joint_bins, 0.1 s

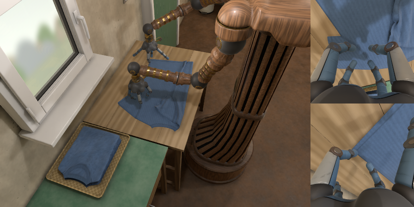R joints 50 59 -103 82 60 -75 -56, 687 -285 829, 0 0 -100, -10 100 0, 45, tips 0 -33 179, 146 0 157, 0 32 179, -144 0 159. L joints -56 22 63 95 -18 -107 12, 611 162 851, -4 -3 -100, -92 -38 5, 60, tips 0 40 179, 40 0 179, 0 -40 179, -40 0 179. Torso joints 502. Base. Camera 98 1173 2135, 24 -59 -77, -95 -31 -6

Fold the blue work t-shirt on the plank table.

128 128 128 128 128 128 128 59 128 128 128 128 128 128 128 128 128 128 128 128 134 133 124 120 124 133 124 78 128 128 128 128 128 128 128 128 128 128 128 128 128 128 128 128
